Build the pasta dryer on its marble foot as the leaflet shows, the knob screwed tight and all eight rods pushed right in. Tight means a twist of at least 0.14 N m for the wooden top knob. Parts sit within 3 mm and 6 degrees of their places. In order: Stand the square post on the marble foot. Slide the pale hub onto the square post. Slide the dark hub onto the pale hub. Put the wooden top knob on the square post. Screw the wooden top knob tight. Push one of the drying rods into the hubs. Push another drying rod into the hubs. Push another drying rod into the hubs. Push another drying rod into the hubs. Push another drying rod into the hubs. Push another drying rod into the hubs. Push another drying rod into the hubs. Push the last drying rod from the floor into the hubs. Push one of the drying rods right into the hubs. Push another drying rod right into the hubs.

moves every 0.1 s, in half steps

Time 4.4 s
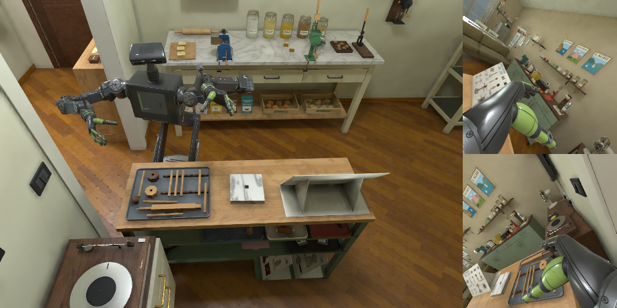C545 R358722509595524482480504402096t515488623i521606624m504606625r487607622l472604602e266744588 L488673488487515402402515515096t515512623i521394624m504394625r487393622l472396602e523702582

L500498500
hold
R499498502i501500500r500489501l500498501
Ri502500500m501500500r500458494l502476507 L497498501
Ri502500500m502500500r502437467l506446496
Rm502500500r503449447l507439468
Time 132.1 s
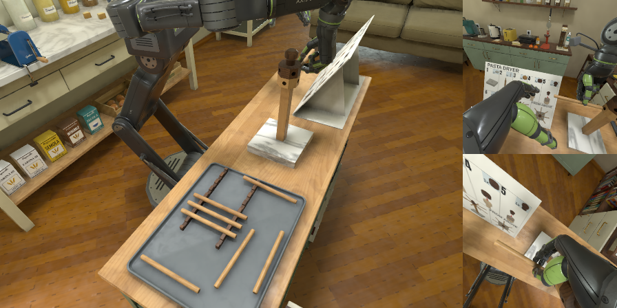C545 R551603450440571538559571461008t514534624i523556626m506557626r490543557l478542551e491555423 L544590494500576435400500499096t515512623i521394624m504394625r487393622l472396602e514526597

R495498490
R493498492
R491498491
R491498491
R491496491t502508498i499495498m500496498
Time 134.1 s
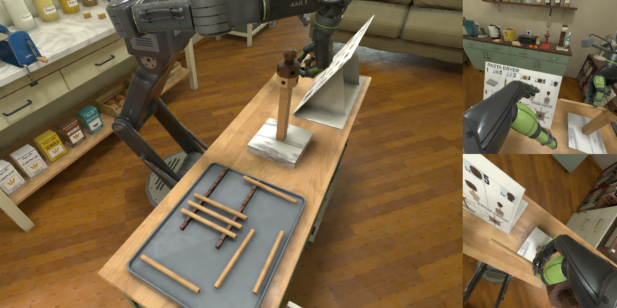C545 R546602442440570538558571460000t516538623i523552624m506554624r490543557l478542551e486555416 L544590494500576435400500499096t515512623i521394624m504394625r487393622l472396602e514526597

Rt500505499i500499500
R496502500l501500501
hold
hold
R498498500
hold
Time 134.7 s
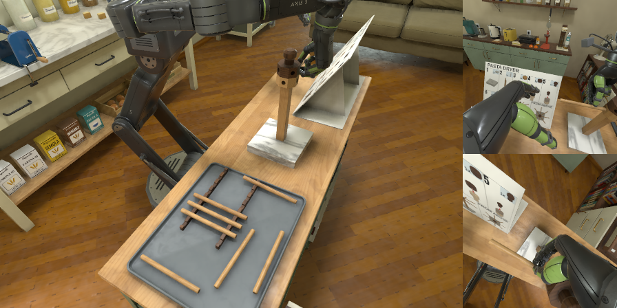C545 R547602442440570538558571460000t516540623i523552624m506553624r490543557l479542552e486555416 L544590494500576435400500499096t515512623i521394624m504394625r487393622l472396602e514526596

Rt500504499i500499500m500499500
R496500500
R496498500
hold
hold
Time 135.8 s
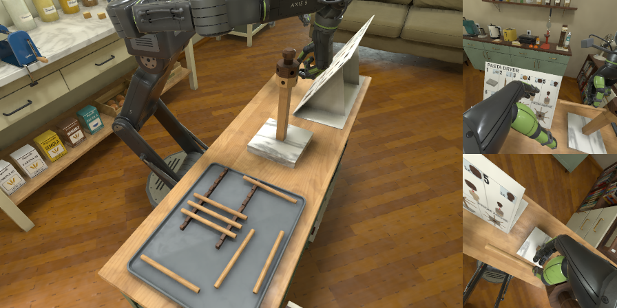C545 R546603442440570538558571460011t515534624i524559625m506561625r490540561l479541555e486555416 L544590494500576435400500499096t515512623i521394624m504394625r487393622l472396602e514526597

Rt500489500
Rt500493500m500503500l500500502
Rt500498500r500500502
R498496500t500501500l500500502
R500494498
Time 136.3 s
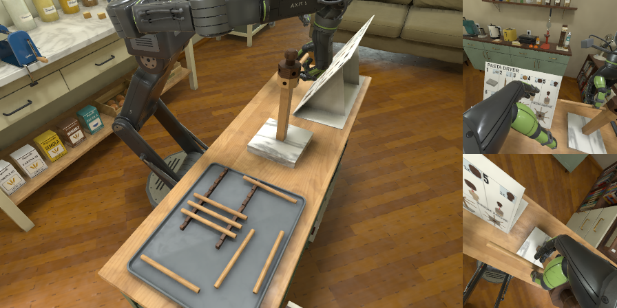C545 R546603442440570538558571460023t515527624i523565625m506565625r490540566l478541558e486555416 L544590494500576435400500499096t515512623i521394624m504394625r487393622l472396602e514526597

R504490496l500499501
R509484491
R515476487500502500500
R516474475498506498500l501499501
R515476461496512498500
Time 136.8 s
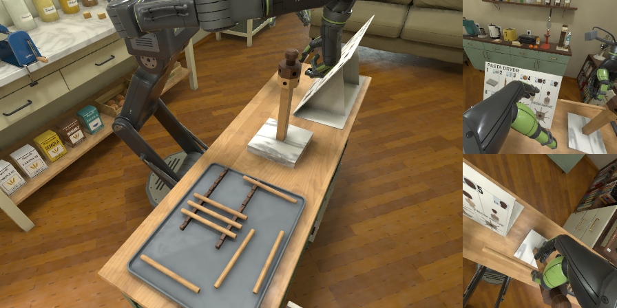C545 R551598437442571539557570458023t515528624i523565625m506565625r490540566l479539559e488554420 L544590494500576435400500499096t515512623i521394624m504394625r487393622l472396602e514526597

R510484443492522499500
R505492429490530499500
R500494422490534499500
R498496420488536499500
R494498422488536499500
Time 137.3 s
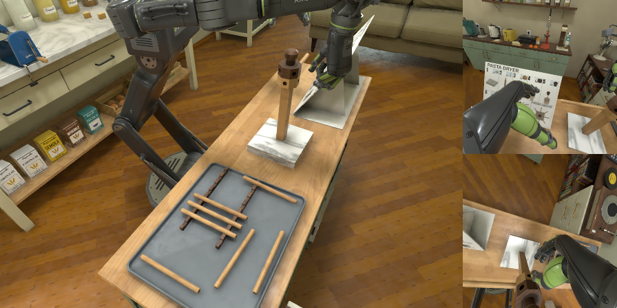C545 R553596417456575548541565436023t515528624i523565625m506565625r490540567l479539560e488553420 L544590494500576436400500499096t515512623i521394624m504394625r487393622l472396602e514526597

R491498426488534499500
R483498433488534499500
R474498442488536499500e473490466
R466496446488536497500
R460496451490534497500
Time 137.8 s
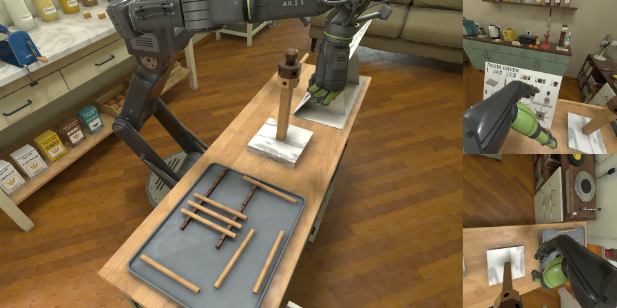C545 R547596400474581552517557420023t515528624i523565625m506565625r490540567l479539560e482552412 L544590494500576435400500499096t515512623i521394624m504394625r487393622l472396602e514526597

R456496453490534499500
R456498453490536499500
R457508459490534499500
R453522463490532499500
R448544472490530499500
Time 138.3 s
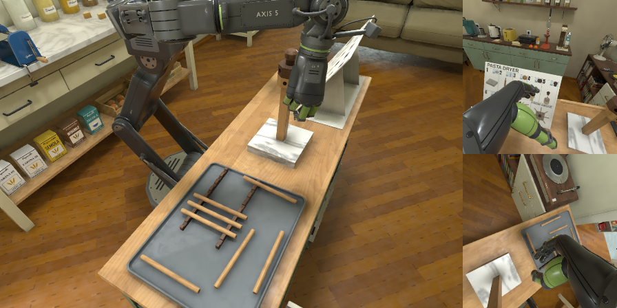C545 R536600388492586550490549413023t515528624i523565625m506565625r490540567l479539560e468551399 L544590494500576436400500499096t515512623i521394624m504394625r487393622l472396602e514526597

R444564480490528499500e445518458
R441580486492528501500e447520464
R441584490492526501500
R439586490492526499500
R439586490492526499500
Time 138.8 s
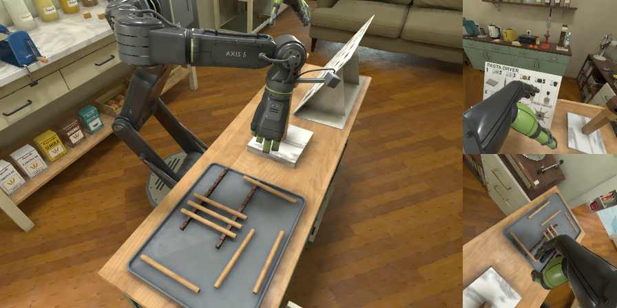C545 R521624384504590543467542415023t515528624i523565625m506565625r490540567l479539560e452558388 L544590494500576436400500499096t515512623i521394624m504394625r487393622l472396602e514526597

R439586490492526499500
R441586490492524499500
R449584492494520500500
R462576495496516500500e488522495
R476560498496512500500e496516498
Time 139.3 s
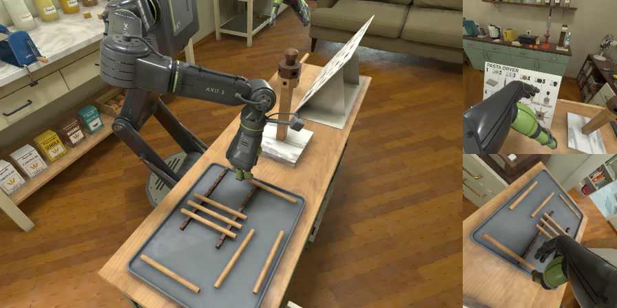C545 R508647381512592536451537421023t515528624i523565625m506565625r490540567l479539560e443567384 L544590494500576436400500499096t515512623i521394624m504394625r487393622l472396602e514526596

R488538501e502514500
R494518502e504506502
R498504502
hold
hold
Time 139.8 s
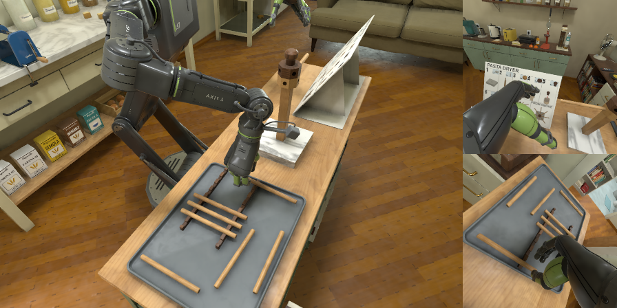C545 R507651381513593535450537421023t515528624i523565625m506565625r490540567l479539560e443568384 L544590494500576436400500499096t515512623i521394624m504394625r487393622l472396602e514526596

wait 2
R500496502
R500496504
R500496504
R500496504
hold
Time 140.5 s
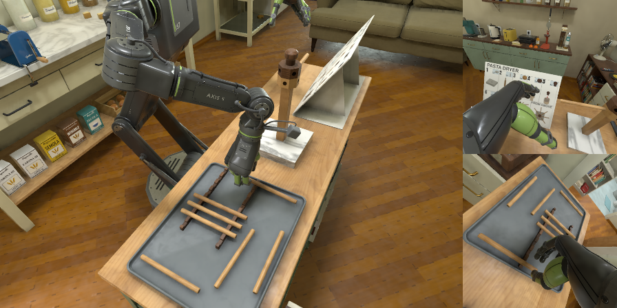C545 R508651382512593535450537421023t515528624i523565625m506565625r490540567l479539560e443568384 L544590494500576436400500499096t515512623i521394624m504394625r487393622l472396602e514526596

hold
R496512504
R497526508502502500500
R499532512
R501530514
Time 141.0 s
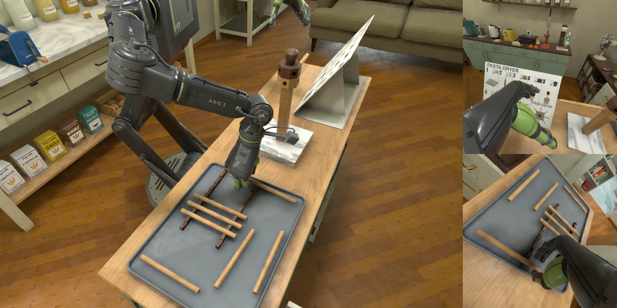C545 R507657383513592536450538422023t515528624i523565625m506565625r490540567l479539560e445570385 L544590494500577436400500499096t515512623i521394624m504394625r487393622l472396602e514526596

R501524512
R501514510
hold
hold
hold
Rt500504500i500496500m500495500
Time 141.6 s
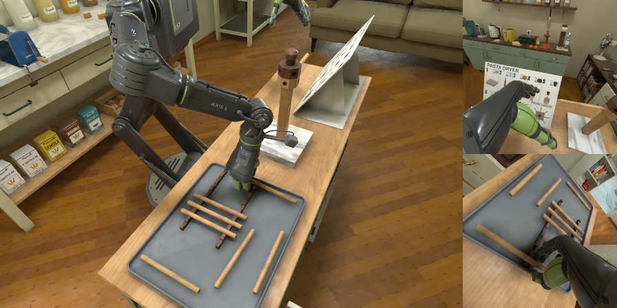C545 R508660384513592536450537422022t515528624i523565625m506565625r490540567l479539560e446572385 L544590494500576436400500499096t515512623i521394624m504394625r487393622l472396602e514526596

hold
Ri500495500m500495500
Rt500503500i500495500m500495500
Rt500503500i500495500m500495500
Ri500495500m500495500
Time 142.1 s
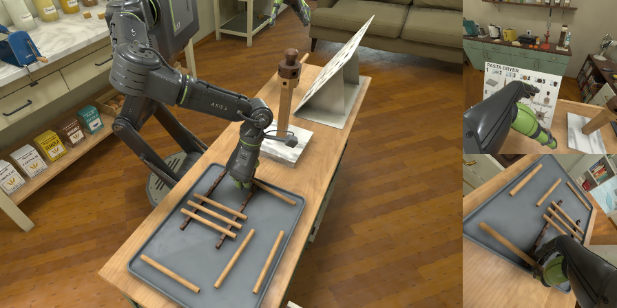C545 R508660384513592536450537422010t515533624i524558626m506557626r490540567l479539560e446572385 L544590494500576436400500499096t515512623i521394624m504394625r487393622l472396602e514526596

Rt500499501i500499500m500495500
Rt500503499i500498499m500499499r500500499
Rt500506499r500500497l500500498
Rt500508498i499496499m500499499l500500497
Ri499496499m500497499r500500497
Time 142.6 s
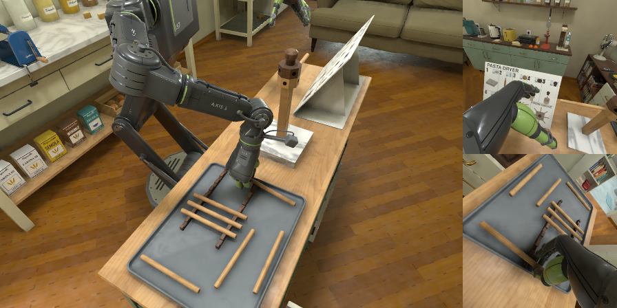C545 R508660384513592536450537422009t515534624i524558626m506557626r490540564l479539557e446572385 L544590494500576436400500499096t515512623i521394624m504394625r487393622l472396602e514526596

Rt500505499i499495499r500500497l500500498
Rl500501498
hold
Rr499501498
hold
hold
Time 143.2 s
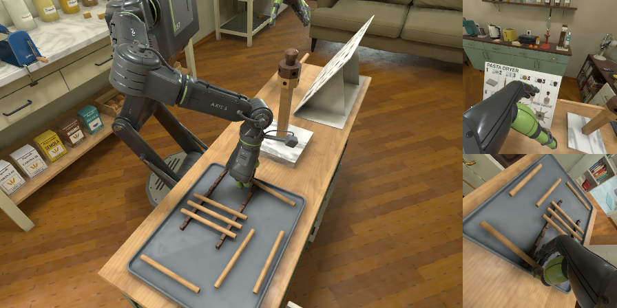C545 R508660384513592536449537422008t515533625i524557626m507556625r490541560l479540555e446572385 L544590494500576436400500499096t515512623i521394624m504394625r487393622l472396602e514526596

R500494502
R498492502
R496488500
R490484499498498502500
R477486492492496507500
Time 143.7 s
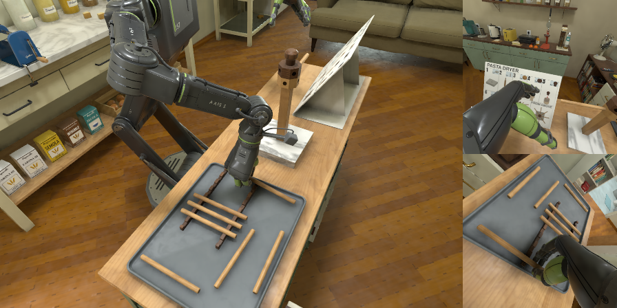C545 R507658384512593536450537422008t515533625i524556626m507556625r490541560l478540555e445571385 L544590494500576436400500499096t515512623i521394624m504394625r487393622l472396602e514526596

R465490487489496509500
R463496485488496507500
R469502488488496507500
R481506493
R494508498t501506498i500497499l500500499
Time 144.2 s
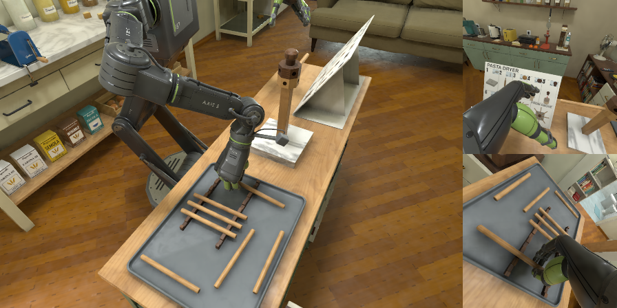C545 R499659380505596527450526417008t515533625i524556626m507556625r490541560l478540555e441571384 L544590494500576436400500499096t515512623i521394624m504394625r487393622l472396602e514526596

R498508502e508500501
R498504504e508498501
Re506498502
hold
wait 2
Rt501503499i499499499m500499499
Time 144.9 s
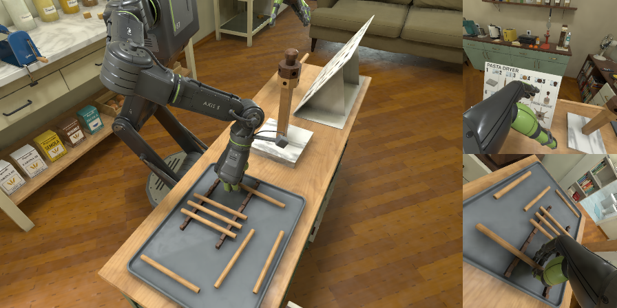C545 R499660380505596528450526417008t515533624i524556626m507556625r490541560l478540554e442570384 L544590494500576436400500499096t515512623i521394624m504394625r487393622l472396602e514526596

Rt501500500i500500501m500499500
Rt500498500i500502500m500502500
Rt500496500i500504500m500504500
Rm500504500
Rt500499500i500506500m500505500r500500501l500500501
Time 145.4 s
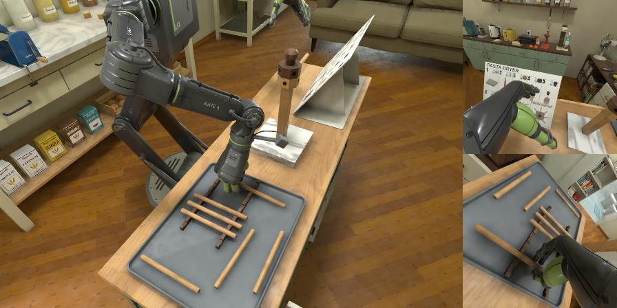C545 R499660380505596528450526417017t515529624i524560626m507560626r490541560l478540554e442570384 L544590494500576436400500499096t515512623i521394624m504394625r487393622l472396602e514526596

Rt500502500i500503500r500500502l500500502
Rt500502500
Rr500500502
Rr500500502l501500502
R504498498r500500502
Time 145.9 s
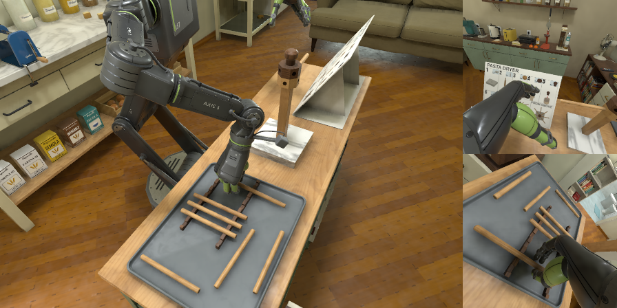C545 R499660380505596528450526417017t515531624i524563626m507563625r490541563l478540557e442570384 L544590494500576436400500499096t515512623i521394624m504394625r487393622l472396602e514526596

R516500493r500500502
R523500488498500500500r500500502l500500501
R525500488l500500501
R518500493
R506498498r500499501
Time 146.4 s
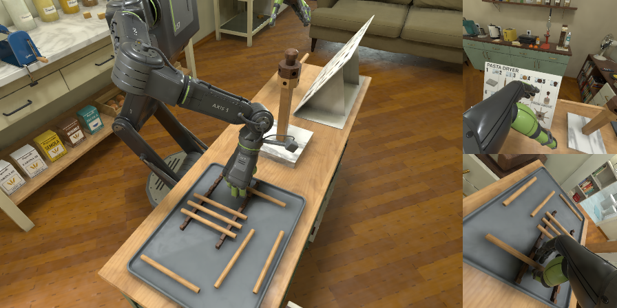C545 R504661377504596527450525417017t515531624i524563626m507563625r490541565l478540559e447572385 L544590494500577436400500499096t515512623i521394624m504394625r487393622l472396602e514526596

Rl501499501
Rr500500501
hold
hold
hold
Rt500505500i500494500m500495500
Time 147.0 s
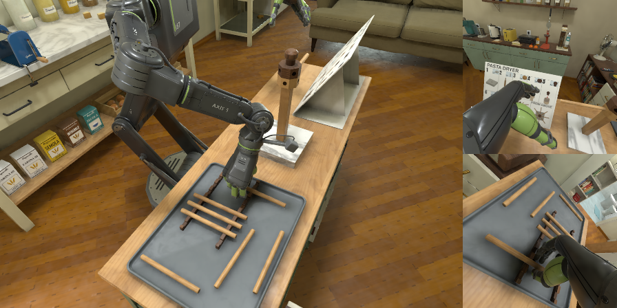C545 R504661377505596527450525417017t515531624i524563626m507563625r490540566l479539560e447572385 L544590494500576436400500499096t515512623i521394624m504394625r487393622l472396602e514526596

hold
Rt500505500i500493500m500494500
Rt500500499i500493500m500499500
Rt500501499i500496499m499498499
Rt500506498i499497498m499497498r500500498l500500499
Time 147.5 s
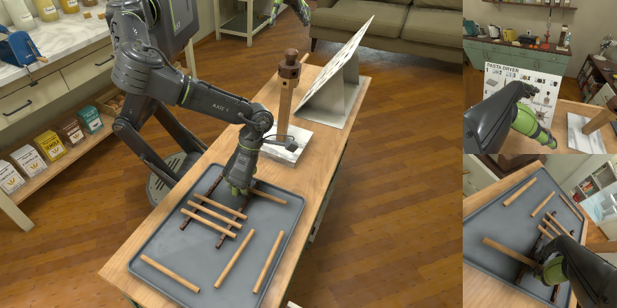C545 R504661377504596527450525417009t515532624i525555627m507558626r490540566l479539560e447572385 L544590494500576436400500499096t515512623i521394624m504394625r487393622l472396602e514526596

Rt501508498r500500497l500500498
Rl501500497
Rt501506499r500500497
Ri499497499r500500497l501501498
Rl500501498
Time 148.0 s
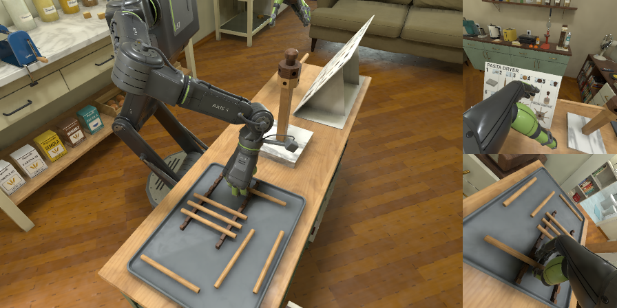C545 R504661377505596527450525417008t515534624i524556626m506558625r490540562l479539556e447572385 L544590494500576436400500499096t515512623i521394624m504394625r487393622l472396602e514526596

hold
Rr500501498l500501499
R498496502t501508498i499496499m500497499l500501499
R498492502i499495499m500496499r500501498l500501498
R500484502r500501498
R500476502t500508498i499495498r500501498l500500498
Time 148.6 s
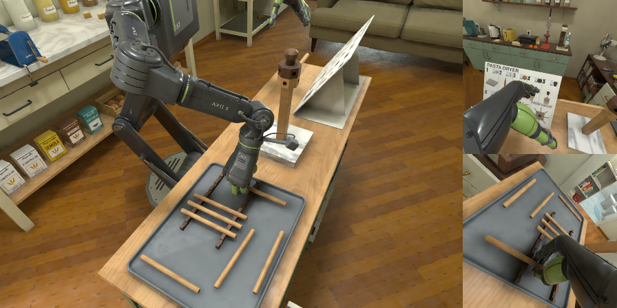C545 R504659377505596527450526417007t515534624i524556626m506557625r490542559l478541553e447571385 L544590494500576436400500499096t515512623i521394624m504394625r487393622l472396602e514526596

R500466504
R504452506502502498500r500501498
R519442513508502495500
R534438524513502491500
R549438534519502487500e510476505
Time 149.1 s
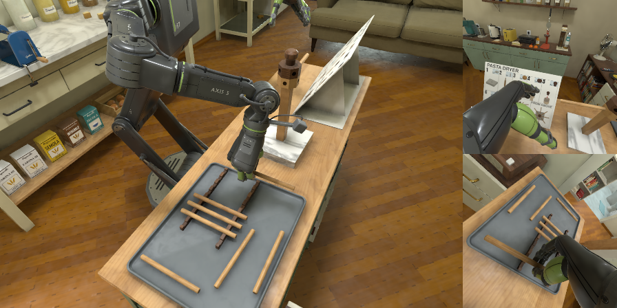C545 R510645380510594534451534420007t515534624i524556626m506557625r490543557l478541552e445567385 L544590494500576436400500499096t515512623i521394624m504394625r487393622l472396602e514526596

R561440544525502482500
R568440547527504480500
R568440547527504480500
R570440547527504480500
R568442547527502480500
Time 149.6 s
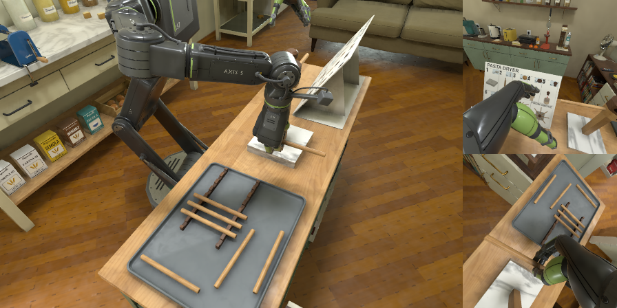C545 R530628393528579555458561433007t515534624i524556626m506557625r490543557l478541552e451564387 L544590494500576436400500499096t515512623i521394624m504394625r487393622l472396602e514526596

R568442547527502480500
R570442549529504480500
R570442549529504480500
R568442549527504480500e536494519
R562444548525504482500
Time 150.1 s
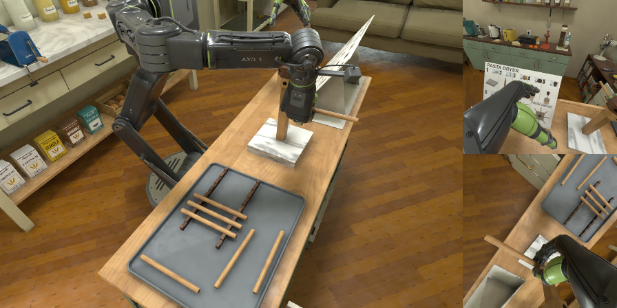C545 R551612407543555571470583453007t515534624i524556626m506557625r490543557l478541552e460563391 L544590494500576436400500499096t515512623i521394624m504394625r487393622l472396602e514526596

R552448546523502482500
R529464540517502487500
R505476534511502491500
R488486527508502495500
R483492517
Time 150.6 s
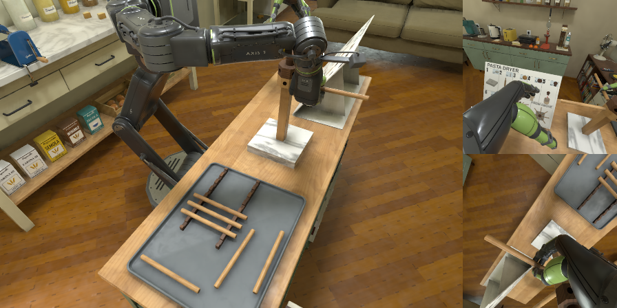C545 R555604416548542577477591465007t515534624i524556626m506557625r490543557l478541552e461563392 L544590494500576436400500499096t515512623i521394624m504394625r487393622l472396602e514526596

R485496509500500498500
Rm500496498
hold
hold
hold
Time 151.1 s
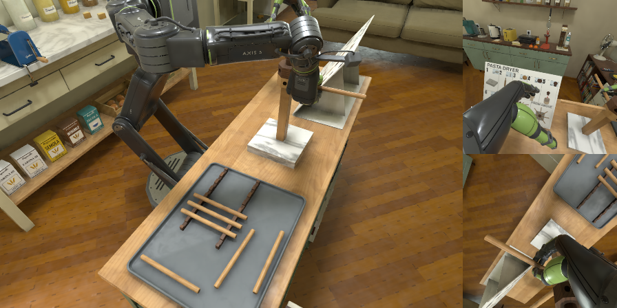C545 R554604416548542577477591464007t515534625i524556626m506557625r490543557l478541552e460563391 L544590494500576436400500499096t515512623i521394624m504394625r487393622l472396602e514526596

R498498502500500502500
R496498504502502504500
R496496506502504506500
R496496506502504506500
R494496506
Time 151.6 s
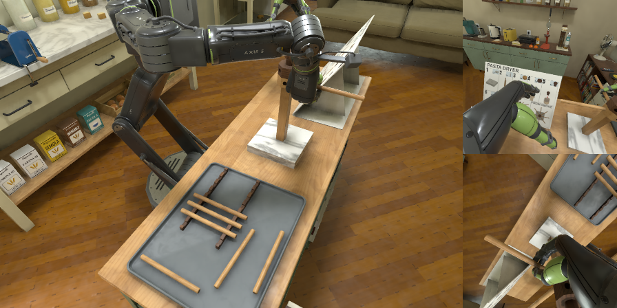C545 R554604417548543576473590467007t515534625i524556626m506557625r490543557l478541552e461563391 L544590494500576436400500499096t515512623i521394624m504394625r487393622l472396602e514526596

R492498507
R490498507500500500500
R488496507
R488496507
R490496507
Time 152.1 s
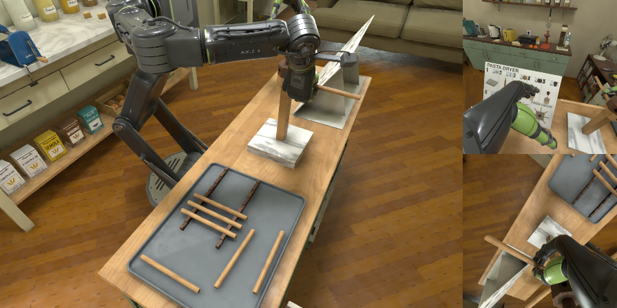C545 R551604419549543576473590467007t515534625i524556626m506557625r490543557l478541552e459563390 L544590494500576436400500499096t515512623i521394624m504394625r487393622l472396602e514526596

R490498507
R488498507
R488498507
R489496509
R498496502
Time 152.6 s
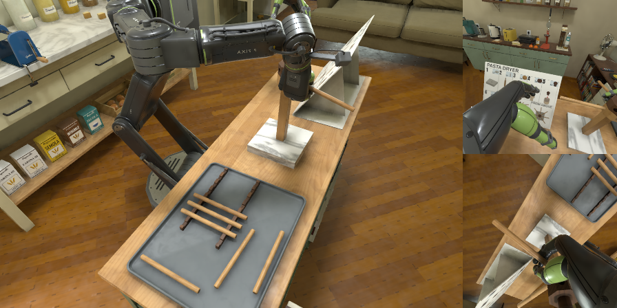C545 R549604420548543576473590467000t515541623i523552624m506554624r490543557l478541552e456563389 L544590494500576436400500499096t515512623i521394624m504394625r487393622l472396602e514526596

R504496498i500498500
Rt501502499m500499500
hold
Rt501502499i500498499
Rm500499500
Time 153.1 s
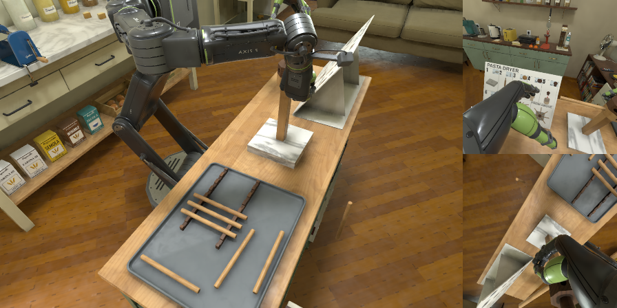C545 R550604419548543577473590467000t516542622i523552624m506553624r490543557l478541552e457563390 L544590494500576436400500499096t515512623i521394624m504394625r487393622l472396602e514526596

hold
Rt499495502i500502501m500502501r500499502l501500502
Rt499499502i500499501m500498501r500498509l501498508
R498498502r500498509
Rt500503501
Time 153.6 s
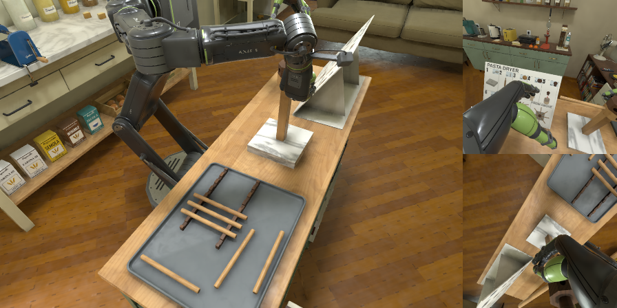C545 R550604419548543576473590467000t515540624i524551625m506551625r490540565l479539559e457563390 L544590494500576436400500499096t515512623i521394624m504394625r487393622l472396602e514526596

Rt500502500m500499500l500500501
Rt501507498i499496499m500497499r500500499l500500499
Rt501509496i499495498m500496498r500500497l500500497
Rt501507498i499496499l501500497
Rt500504499i500498499m500498499r500500497
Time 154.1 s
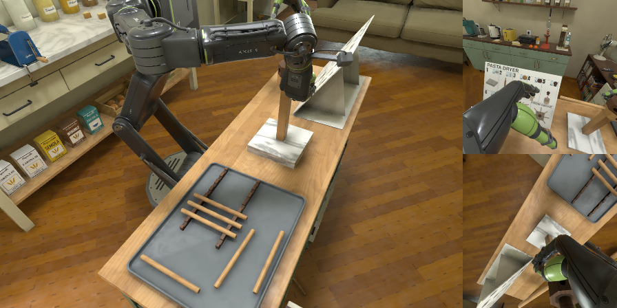C545 R550604419548543577473590467000t515542624i524550625m507550625r490540563l479539557e457563390 L544590494500576436400500499096t515512623i521394624m504394625r487393622l472396602e514526596

Rr500500497l500501498
R498496500t500503499l500500499
R499494492t500499499i500503500m500503500r499500500
R501492482t500492500i500510501m500510501r500500502l500500502
R494492468498500502500t500487500i501511500m500513500l500499503
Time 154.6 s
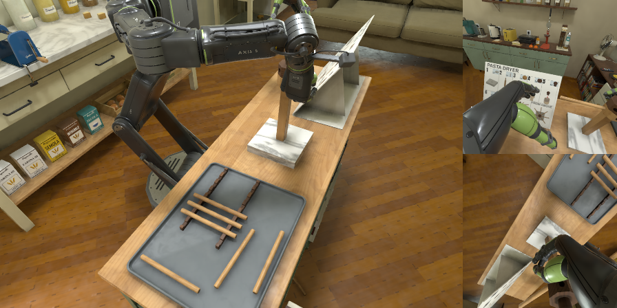C545 R550603416548543576472590467004t515538624i524556626m507557625r490540562l479539557e457563390 L544590494500576436400500499096t515512623i521394624m504394625r487393622l472396602e514526596

R483498455494500504500i500512500m500511500r500500502l500500502
R464508447488498505500r500500502l500500502
R444520444484498507500r500500502
R432530443481498509500r500500502
R425534441479498512500
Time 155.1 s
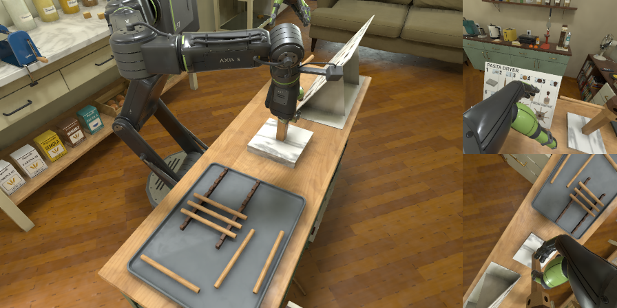C545 R537609401544556570467583455022t515528624i524565625m507565625r490540565l479539559e449563386 L544590494500576436400500499096t515512623i521394624m504394625r487393622l472396602e514526596

R426536443479498512500e449500484
R426536443479498512500e449502486
R426536443479498512500e449506488
R426536445479496512500e449508490
R426534445479496512500e451508492
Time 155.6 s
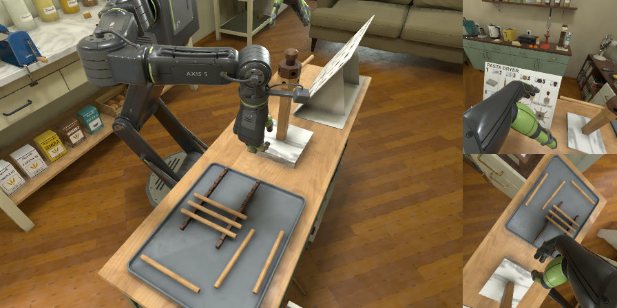C545 R516620384535573558460568439022t515528624i524565625m507565625r490540566l479539559e434565382 L544590494500576436400500499096t515512623i521394624m504394625r487393622l472396602e514526596

R424536445479498512500e453510493
R426538445479498512500e454510495
R428536445479498512500e458512497
R426536445479498512500e456512499
R426536445481498511500e456510501
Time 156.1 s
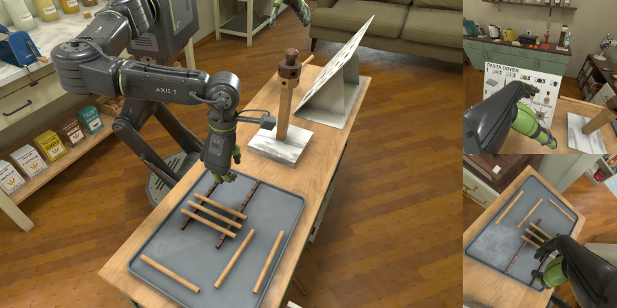C545 R495632368525586543454550427022t515528624i524565625m507565625r490540566l479539559e421568381 L544590494500576436400500499096t515512623i521394624m504394625r487393622l472396602e514526596

R426536443479496510500
R426536443479496510500
R428538447479498512500
R432540451481500511500
R443542460485498509500
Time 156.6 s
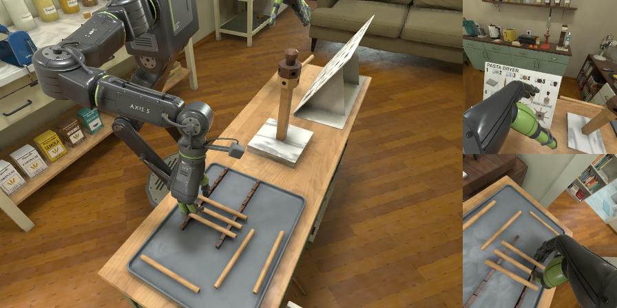C545 R475644352515595527452531418022t515528624i524565625m507565625r490540566l479539559e409571382 L544590494500576436400500499096t515512623i521394624m504394625r487393622l472396602e514526596

R458542471486498505500
R477536484
R490524495
R498510502498500500500
hold
